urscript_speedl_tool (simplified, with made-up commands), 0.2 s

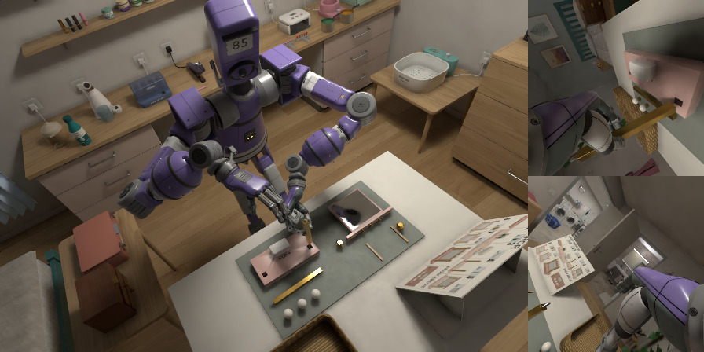R -91 679 457, 27 87 -41, 80 -44 -40, 96, tips 15 -12 123, 21 106 124, 4 106 125, -13 107 122. L 0 910 533, 51 30 -81, 86 -13 50, 11, tips 15 -33 124, 24 -59 125, 6 -60 124, -10 -43 56. Base. Camera 1087, -12 75 65, 99 15 0

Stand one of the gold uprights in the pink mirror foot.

right: speedl(in_tool([0.000, 0.000, 0.000, 0.00, 0.00, 0.00]), a=5)
right: rq_move(0)
right: set_thumb([0.000, 0.000, 0.000])
right: set_index([0.000, 0.000, 0.000])
right: set_middle([0.000, 0.000, 0.000])
right: set_ring([0.000, 0.000, 0.000])
left: speedl(in_tool([0.003, -0.003, 0.002, 0.03, 0.00, -0.01]), a=5)
left: rq_move(255)
left: set_thumb([0.000, 0.000, 0.000])
left: set_index([0.000, 0.000, 0.000])
left: set_middle([0.000, 0.000, 0.000])
left: set_ring([0.000, 0.000, 0.000])
set_base([0.000, 0.000, 0.00])
